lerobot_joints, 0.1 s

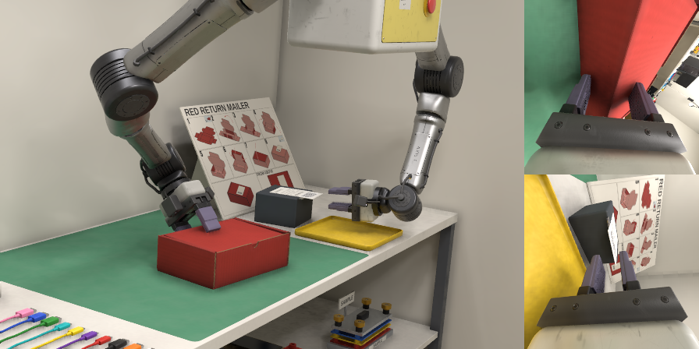R joints 1 57 -91 87 -94 -81 60, 218 -370 77, 99 15 -8, 8 1 100, 26. L joints 50 16 -106 74 94 -80 -38, 296 78 60, -67 8 -73, -73 9 68, 62. Torso joints 562. Camera -702 1506 546, 51 -84 -20, -85 -53 7
{"right_j1.pos": 1.5, "right_j2.pos": 56.9, "right_j3.pos": -91.1, "right_j4.pos": 86.7, "right_j5.pos": -94.3, "right_j6.pos": -81.5, "right_j7.pos": 60.2, "right_grip.pos": 28, "left_j1.pos": 50.0, "left_j2.pos": 16.5, "left_j3.pos": -106.1, "left_j4.pos": 74.4, "left_j5.pos": 94.1, "left_j6.pos": -79.9, "left_j7.pos": -37.8, "left_grip.pos": 66, "t1.pos": 562.1}

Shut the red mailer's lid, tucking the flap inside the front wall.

{"right_j1.pos": 1.7, "right_j2.pos": 56.8, "right_j3.pos": -90.8, "right_j4.pos": 86.7, "right_j5.pos": -94.0, "right_j6.pos": -81.0, "right_j7.pos": 60.2, "right_grip.pos": 28, "left_j1.pos": 49.7, "left_j2.pos": 16.6, "left_j3.pos": -106.4, "left_j4.pos": 74.7, "left_j5.pos": 93.0, "left_j6.pos": -78.8, "left_j7.pos": -37.3, "left_grip.pos": 64, "t1.pos": 561.6}
